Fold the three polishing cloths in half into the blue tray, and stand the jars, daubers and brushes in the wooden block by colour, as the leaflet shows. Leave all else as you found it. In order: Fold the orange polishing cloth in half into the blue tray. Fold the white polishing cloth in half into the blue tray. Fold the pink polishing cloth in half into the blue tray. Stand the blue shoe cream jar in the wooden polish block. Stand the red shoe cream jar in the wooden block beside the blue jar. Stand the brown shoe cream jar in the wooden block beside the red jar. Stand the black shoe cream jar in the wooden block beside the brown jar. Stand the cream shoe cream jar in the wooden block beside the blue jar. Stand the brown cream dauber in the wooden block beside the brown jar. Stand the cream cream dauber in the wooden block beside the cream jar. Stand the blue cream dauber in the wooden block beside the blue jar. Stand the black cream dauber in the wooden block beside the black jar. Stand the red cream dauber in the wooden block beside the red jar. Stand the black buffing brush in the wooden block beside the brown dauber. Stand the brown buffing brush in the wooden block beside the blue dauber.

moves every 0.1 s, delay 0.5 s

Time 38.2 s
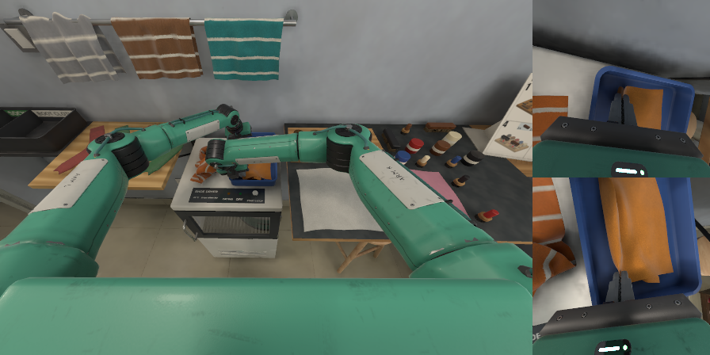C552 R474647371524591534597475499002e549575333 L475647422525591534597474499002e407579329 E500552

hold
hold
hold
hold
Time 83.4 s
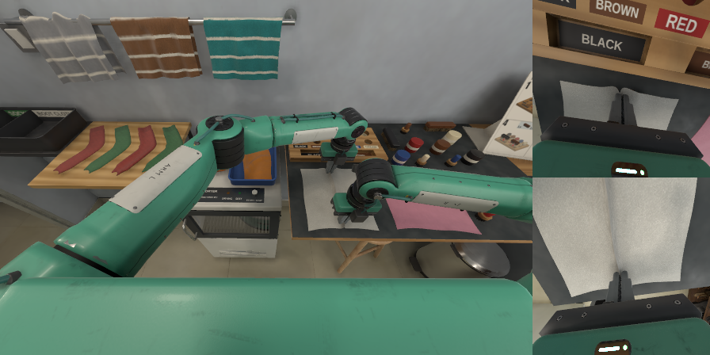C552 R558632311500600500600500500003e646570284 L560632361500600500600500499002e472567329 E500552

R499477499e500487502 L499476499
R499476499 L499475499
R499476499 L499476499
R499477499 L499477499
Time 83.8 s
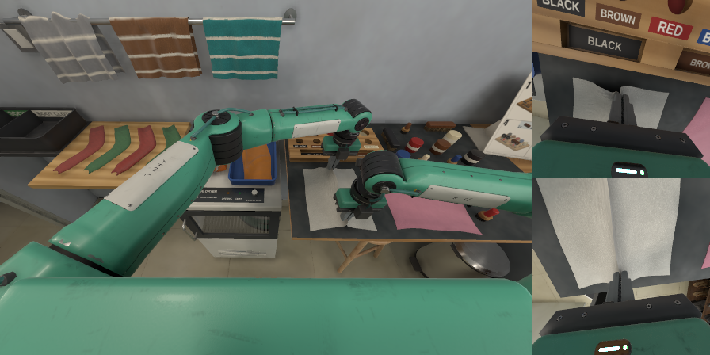C552 R558625311500600500600500500003e646568284 L559624361500600500600500499002e471563329 E500552

R499478499e501496501 L499477499e503486499
R498478500e497492504 L498477500
R495477502e497489507 L496477502
R490476507502501500500e492487513 L490476506502500500500
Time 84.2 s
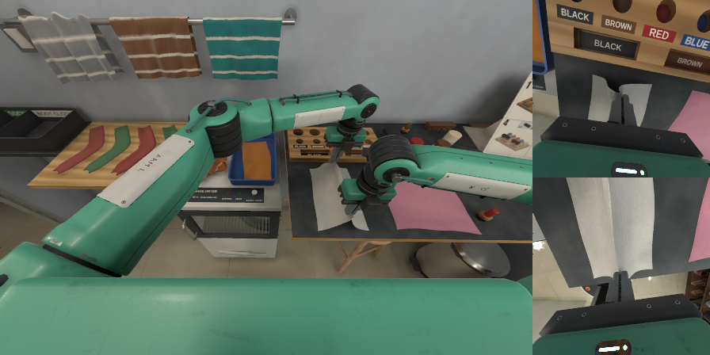C552 R558616311500600500600500500003e647562285 L560616361500600500600500499002e471558330 E500552

R484476511503501500500e488491520 L484475510503500500500
R480477514503501499500e483491525 L480477514504501500500
R477481517504501500500 L477481517504501500500
R477488518504500500500 L477488518504500500500
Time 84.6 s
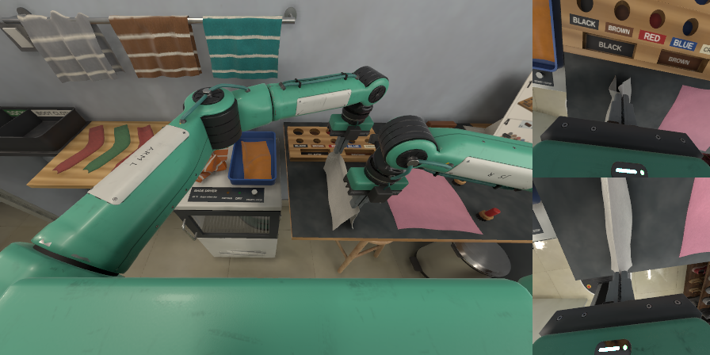C552 R558604311500600500600500500003e646558286 L559604361500600500600500499002e471551330 E500552

R479494517504500500500 L478493517504500500500
R478497518504500500500 L477497518504500500500
R476498520505500500500 L476498520504500500500
R474499522505500500500 L475498522504500500500
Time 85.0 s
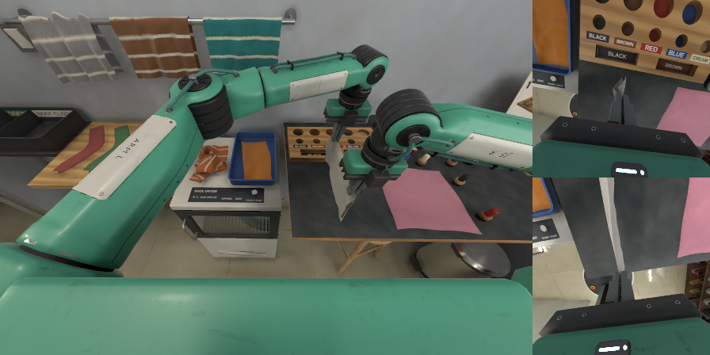C552 R552594315500600504600500499003e641553294 L554594366500600504600500499002e466546331 E500552

R474499523504500500500 L474498523504500500500
R474498524504500500500 L473498524505500500500e483497503
R474498524505500500500 L474498524505500500500e483497502
R475498523505500500500 L474498523505500500500e484499502
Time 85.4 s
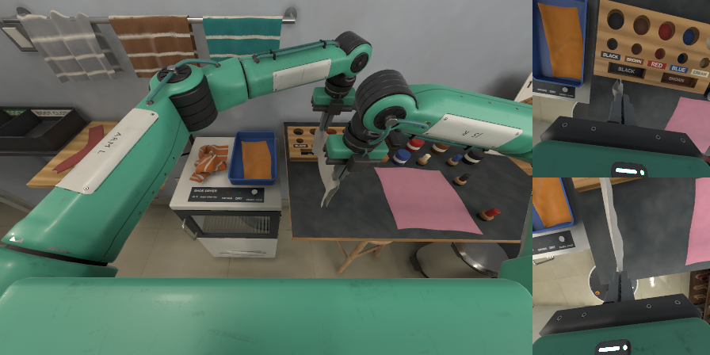C552 R543590324500600510600500498003e632551305 L544590374500600510600500499002e458543333 E500552

R475499522505500500500 L475499522505501500500
R476499522505500500500 L476498522505500500500
R478498521505500500500 L478499521504500500500
R480499520505500500500 L479500520504500500500
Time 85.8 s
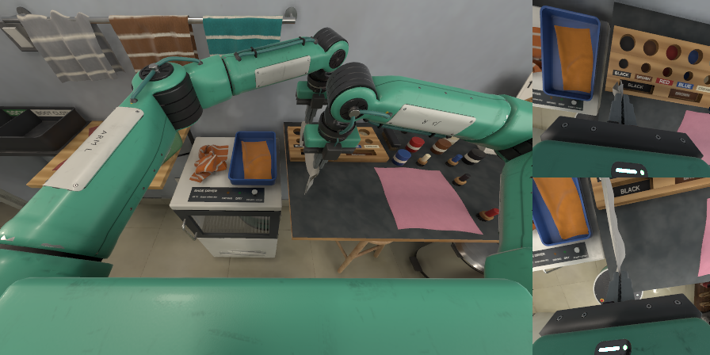C552 R533590333500599515600500498003e622551314 L535590383500599515600500499002e450543334 E500552

R481500519505500500500 L480500519505500500500
R481502518505500500500 L481502519505500500500
R481505518505500500500 L481505518505500500500
R482508517505499500500 L482508518506500499500
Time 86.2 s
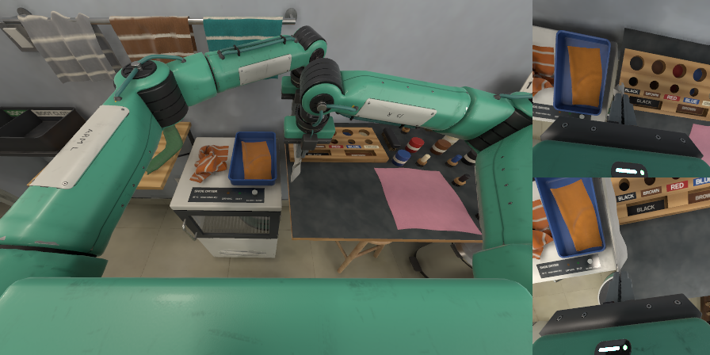C552 R522591345501597522600500498003e612551321 L523590395500597523600500498002e442543335 E500552

R483509517505499500500 L483510517506500500500e490506500
R485511516505500500500 L484511516505500500500e493504500
R487512514505500500500 L487511515504500500500e496508500
R490512511 L490511512503500500500e498510500
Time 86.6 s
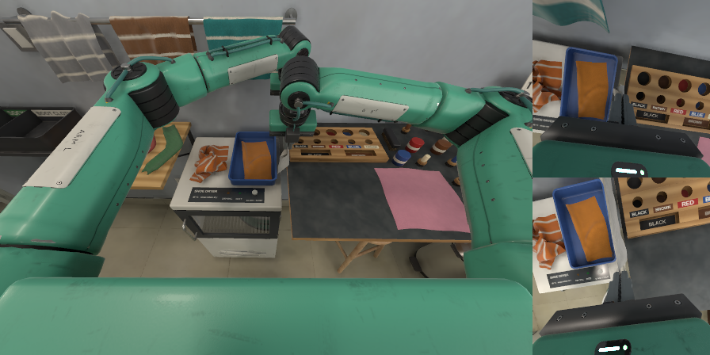C552 R513591354501596529600500498003e603550326 L515591404500596529600500498002e437544335 E500552

R493511510502500501500 L493511510503500500500
R496511507 L495511508
R499512505 L498512505
R500514503 L499513504500500500500
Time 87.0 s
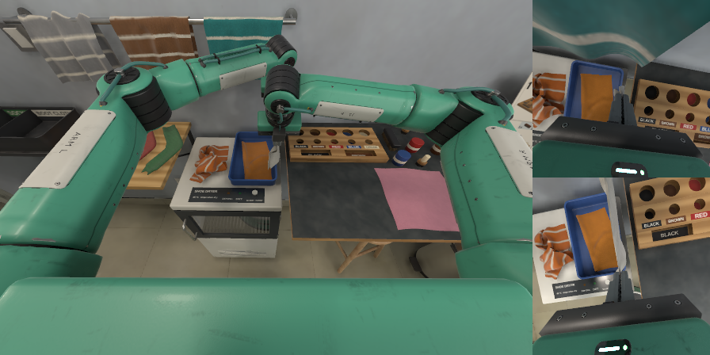C552 R506595362501593536600499498003e597552329 L508595412501593536600500498002e433546336 E500552

R500514503499500500500 L499514504499500500500
R500514503 L499514504
R499515502499500500500 L499515503499500500500
R499514501 L499513502
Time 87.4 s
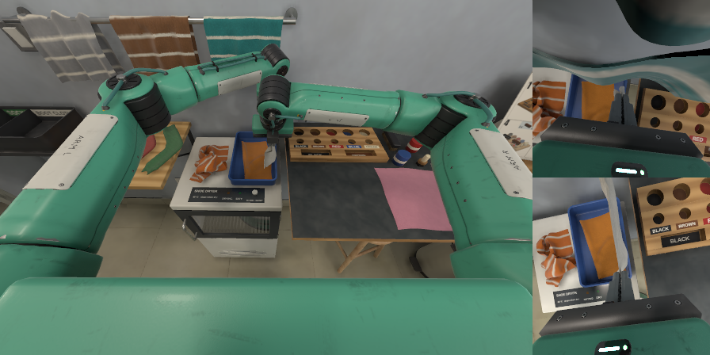C552 R503600366501592539600500498003e594555330 L505600417501592539600500498002e432549336 E500552

R499511501499500500500 L500511501499500500500
R500509501 L500510501
R500507500499500500500 L499507501
L499503500
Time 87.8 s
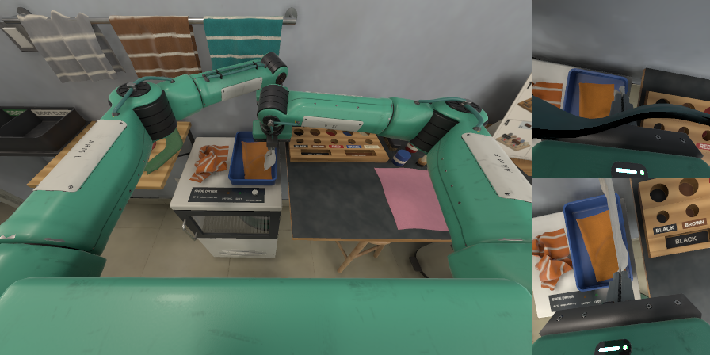C552 R503607369501593538600500498003e593558330 L504607419501593538600500499002e434553336 E500552

R499500499
hold
hold
hold
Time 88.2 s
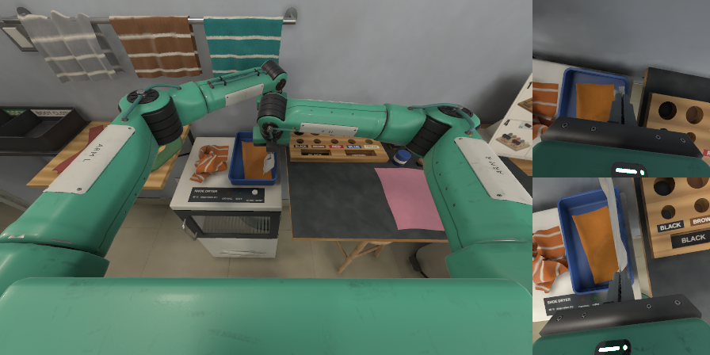C552 R502613370501593536600500498003e593561330 L504613420500593536600500499002e436556336 E500552

hold
hold
hold
hold
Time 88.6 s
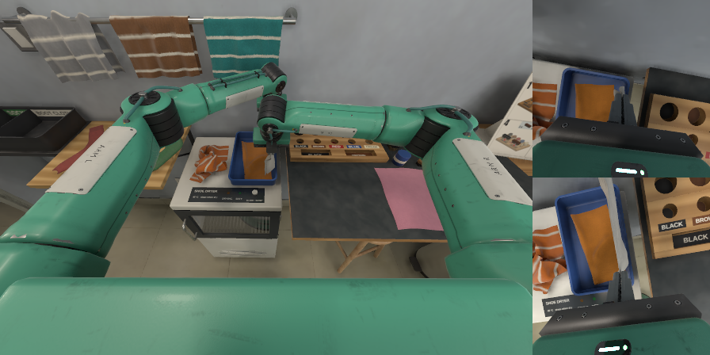C552 R502614370501593536600500498003e592562330 L504614421500593536600500499002e436557336 E500552

hold
hold
hold
hold
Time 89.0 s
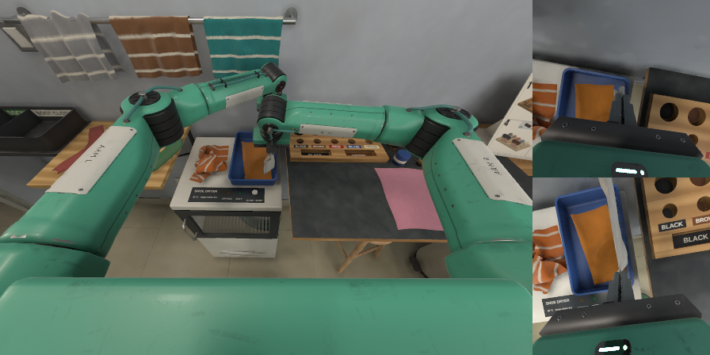C552 R502614370501593536600500498003e592562330 L504614421500593536600500499002e436557336 E500552

hold
hold
hold
hold
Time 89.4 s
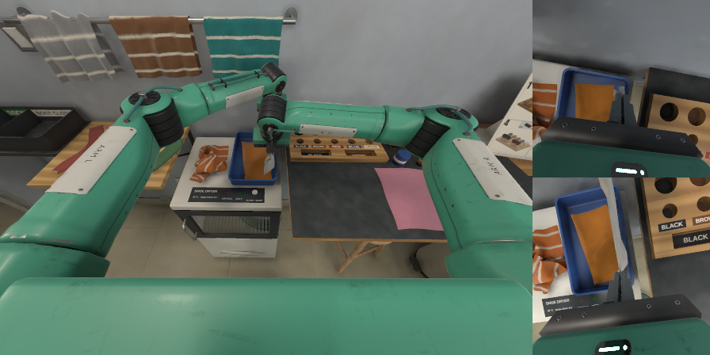C552 R502614370501593536600500498003e592562330 L504614421500593536600500499002e436557336 E500552

R499502499499500500500 L499502499499500500500
R498506499498500500500 L498506499498500500500
R498509499497500500500 L498509499497500500500
R498509499496500500500 L498510499497501500500
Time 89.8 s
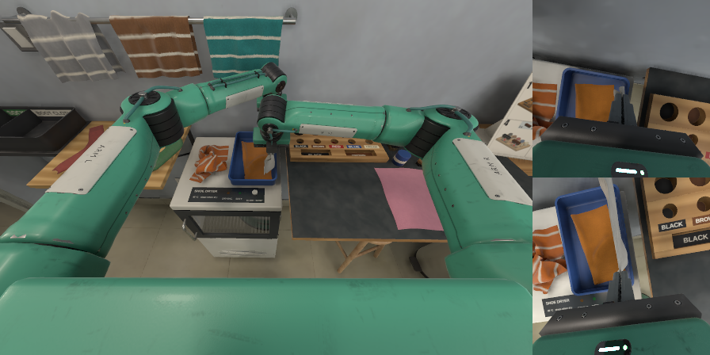C552 R502614370501593536600500498003e592562330 L504614421500593536600500499002e436557336 E500552

R497510498496500500500 L497509499497500500500
R496509498497500500500 L496508499497500500500e509504500
R495508498498500499500 L494508498497500499500e506504501
R493507498498500498500 L493507498
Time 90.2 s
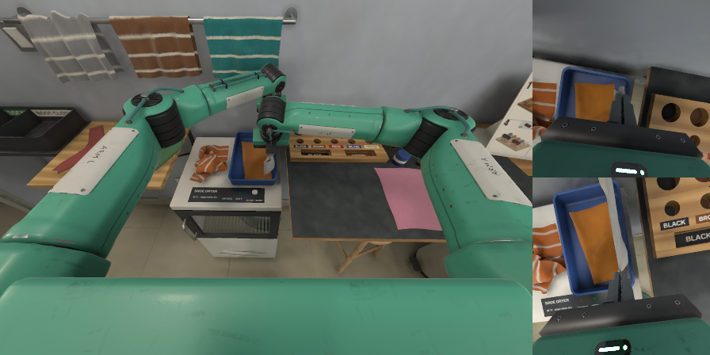C552 R502616371500594534600500498003e592562330 L504616421500594534600500499002e437558336 E500552

R490506499498500498500 L490507499499500498500
R489507499498500498500 L488507499498500497500
R488506499499500498500 L487506499498500497500
R488506499499500497500 L487505498499500497500
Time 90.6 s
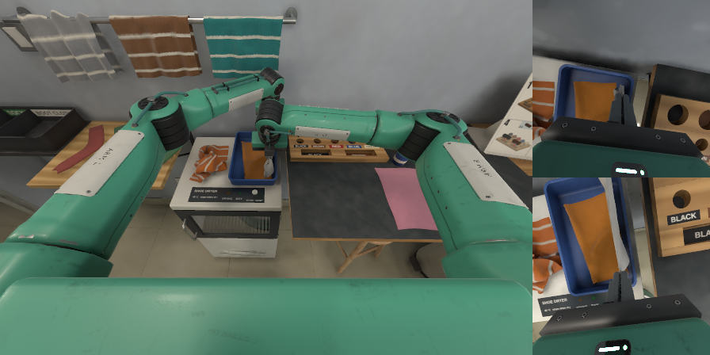C552 R501620370501596529600500498003e590565330 L503620421500596529600500498002e439560336 E500552

R488506498498500497500 L489506498499500497500
R488507498498500497500 L488507498498500497500
R489508499499500497500 L490507498498501497500
R491508499499500498500 L490507499499501498500
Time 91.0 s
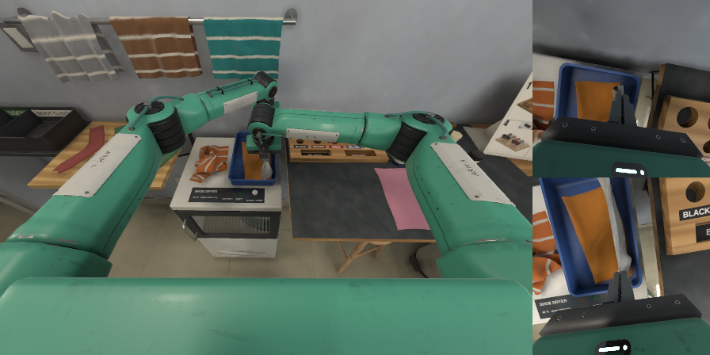C552 R496624370504597526600497498003e585566332 L498624421504596526600497499002e436562336 E500552

R491507499499500498500 L490508499499500498500
R491507499499500498500 L491508498499500497500
R491508498499500497500 L491508498499500497500
R491509499499500497500 L491508499499500497500
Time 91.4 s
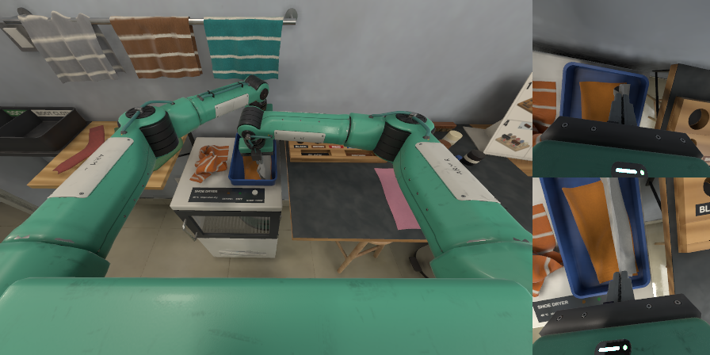C552 R491627370508597524600492498003e577567333 L493627421508597524600492499002e430565335 E500552

R491508499499500498500 L492508499499500497500
R492508499499500498500 L492508498498500498500
R492508499499500497500 L491508498498500498500
R491508498499500497500 L491508499499500497500
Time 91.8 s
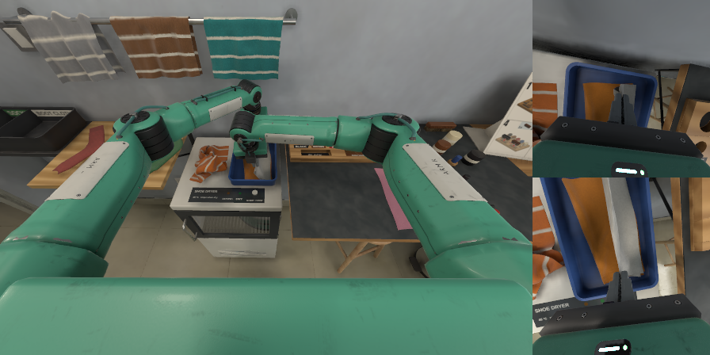C552 R487631370511597522599489498003e571569334 L489631421512597522599488498002e426568335 E500552

R492507499499501498500 L491507499499500497500
R491507499499500498500 L491507498499501497500e497505499
R492507499499500497500 L491507498499501497500e497504500
R491507499498500497500 L491507499498500497500
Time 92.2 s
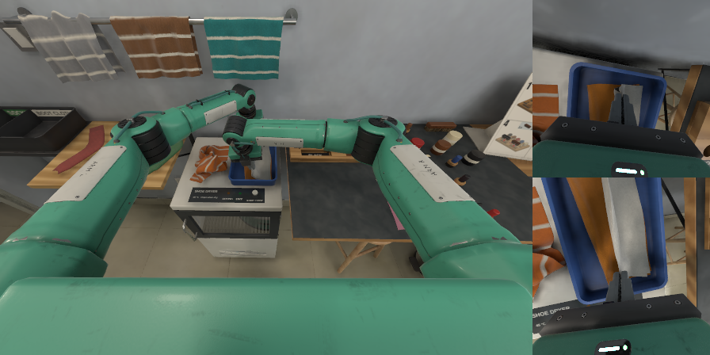C552 R484635370515597520599485499003e565571334 L486635421515597520599485499002e423571334 E500552

R491507499498500497500 L491507499498500498500
R491507499499501498500 L491507498499501498500
R492506499499501498500 L492506498499500497500
R493505499499500498500 L493505499499500497500
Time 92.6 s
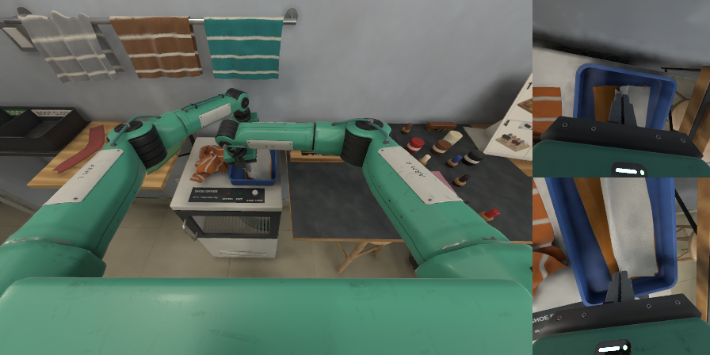C552 R479639370519597518598481499003e558572334 L481639421520596518598480498002e420573333 E500552

R494505499499500498500 L495504499499500498500
R497504499 L496503499499500499500
R498501499
R500499499500500500500
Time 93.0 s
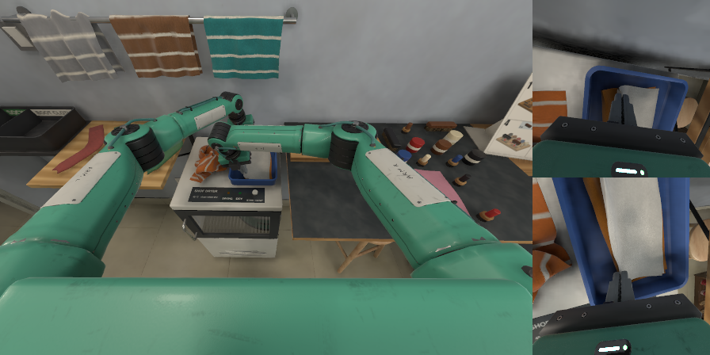C552 R475642370523596515597477498003e551574333 L477642421523596515597477498002e417575332 E500552

hold
hold
hold
hold
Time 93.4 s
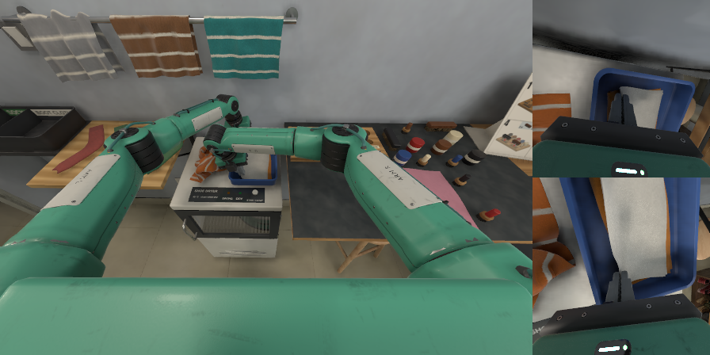C552 R473644370526596514597474498003e546575332 L475644421526596514597474499002e416577332 E500552

R502499500
R503499499 L501499498
hold
R501499499
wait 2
R501499499500500500513 L501499499500500500514
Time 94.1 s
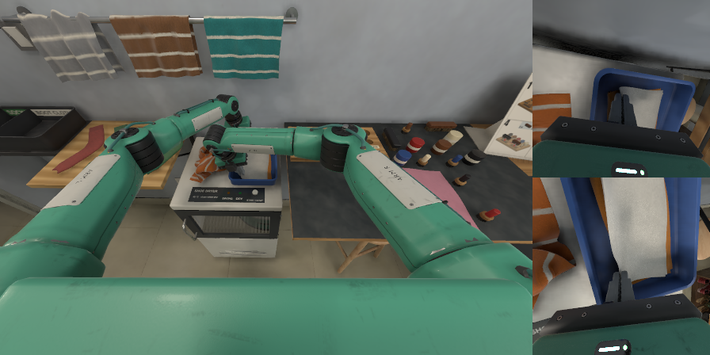C552 R473644370526596514597474499003e545575332 L475644421526596514597474499002e416577332 E500552

hold
hold
hold
hold
hold
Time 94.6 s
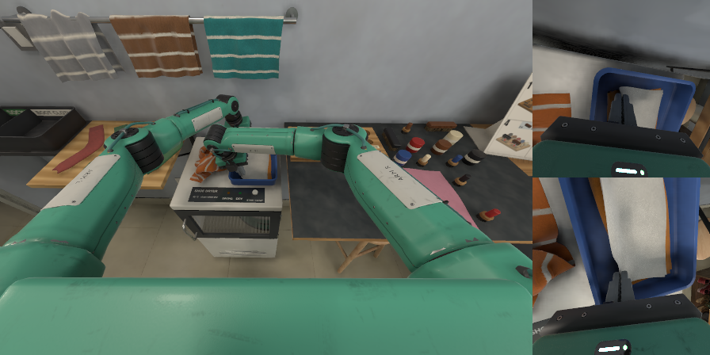C552 R473644370526596514597474499003e546575332 L475644421526596514597474499002e416577332 E500552

R499498499 L499497498
R496496499501500501500 L496496498501500501500
R495495499501500502500 L495495499501500502500
R495495498501500502500 L495494498501500502500
R497493498501500502500 L497492497501500503500
R498489497502499503503 L498490496502500503503
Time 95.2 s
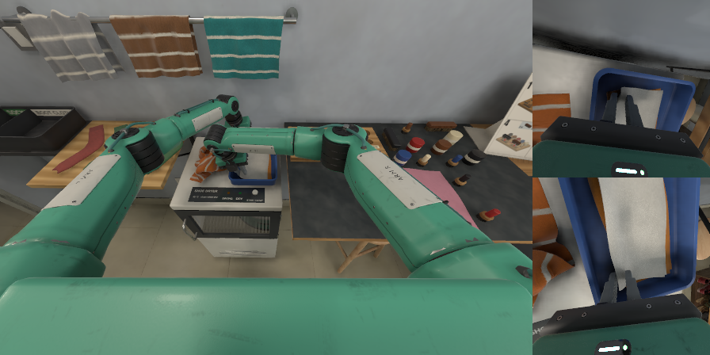C552 R473644370526596514597474499016e546575332 L475644421526596514597474499016e417577332 E500552

R500484495503499504500 L499484495503499504500
R500480492503499505504 L499479492503499505500
R499476490503500505500 L499475490503500505500
R500475488502500505503 L500475488502500505504e492484500
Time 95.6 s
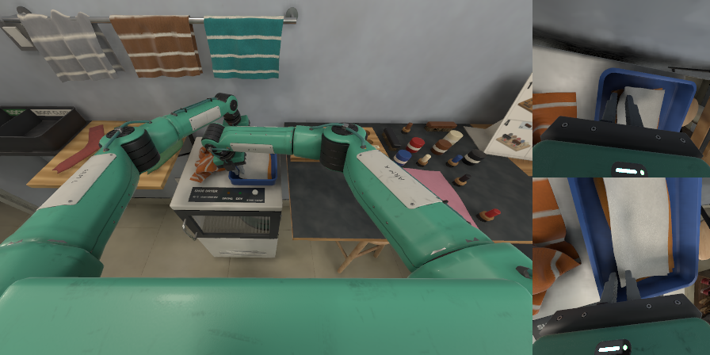C552 R471643370524596515597476498016e545574332 L473642420524596515597476499016e414576331 E500552

R503476486501500505500 L503475486501500505500e496484501
R508476485500500505504 L507475484500500504504e499485502
R513474481499500504500 L514474481499500504500e503483503
R517473478498500504504 L518474479498500505504e508485504
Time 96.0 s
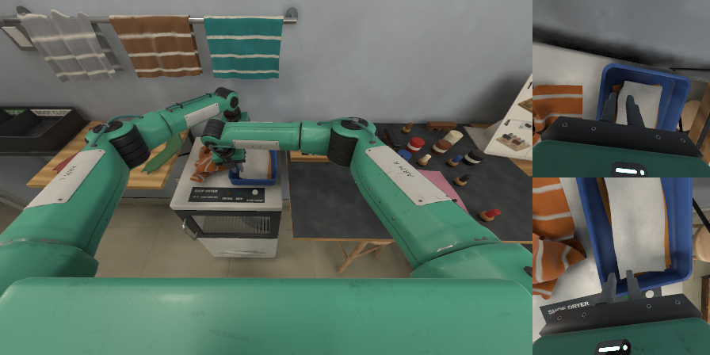C552 R470636368517597519598483499020e549571334 L472635418517597519598483498019e410572331 E500552

R521474478497500504500 L521473478497500505500e510486503
R523474478497500504503 L523474477497500504503
R523477478497500504500 L523476478497500503500
R521479480497501503500 L521478480497500503500
